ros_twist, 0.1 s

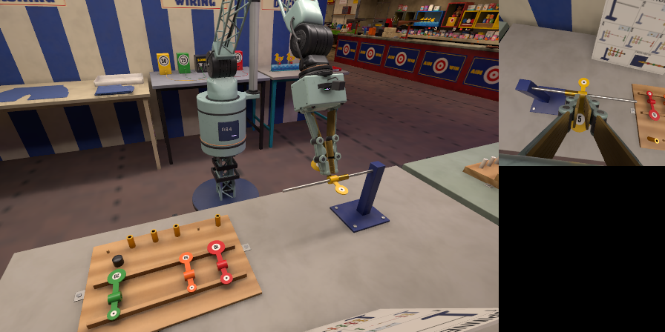R 972 37 189, 48 -1 -88, -1 -100 0, 11. Camera 1449 -385 547, -80 31 -52, 36 93 1

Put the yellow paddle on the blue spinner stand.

twist: {linear: {x: -0.001, y: 0.197, z: 0.001}, angular: {x: 0.00, y: 0.00, z: 0.00}}
gripper: {position: 0.000}
